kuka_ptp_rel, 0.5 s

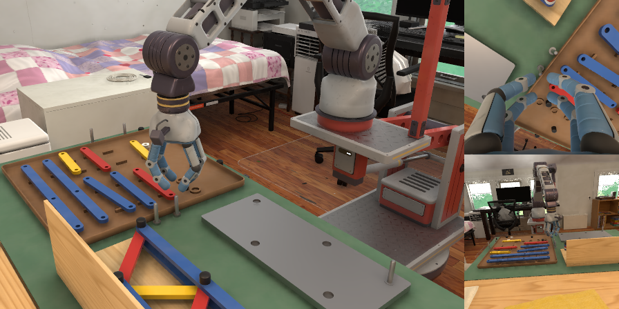R joints -8 42 83 0 55 61, 951 92 73, 0 0 -100, 60 -80 0, 17, tips 18 -16 146, 18 17 146, -18 17 146, -18 -16 146. Torso joints 291. Base. Camera 1381 802 508, -57 -71 -42, -78 62 1

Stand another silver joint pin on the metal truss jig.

PTP_REL {A1 -0.14, A2 0.18, A3 0.23, A4 0.00, A5 -0.42, A6 0.15}
GRIP(17.3)
